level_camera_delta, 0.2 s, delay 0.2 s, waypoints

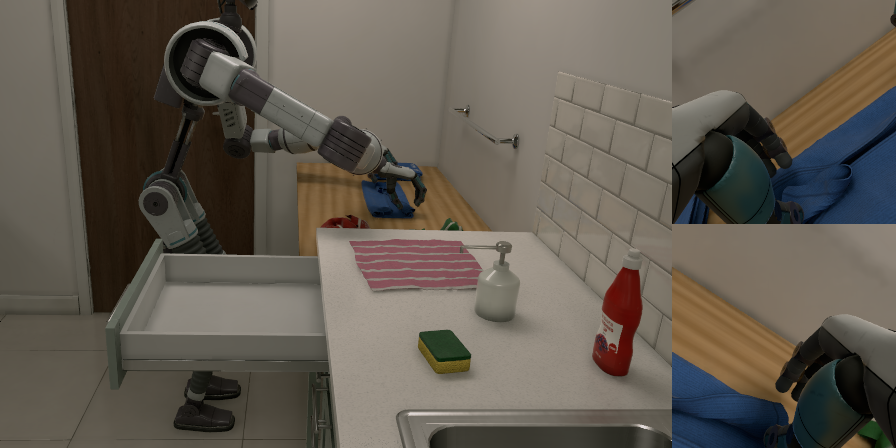R 285 652 2121, 30 96 0, 95 -30 4, 40, tips 21 28 153, 30 88 155, 6 88 154. L 212 640 2409, 31 95 -4, -94 31 12, 40, tips 21 -28 153, 30 -88 155, 6 -88 154. Base. Camera 1503, 2 33 94, 100 -5 0

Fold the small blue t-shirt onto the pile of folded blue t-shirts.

R506498503500500522499t500500500i500500500m500500500 L508499498503500521501t500500500i500500500 B499500500
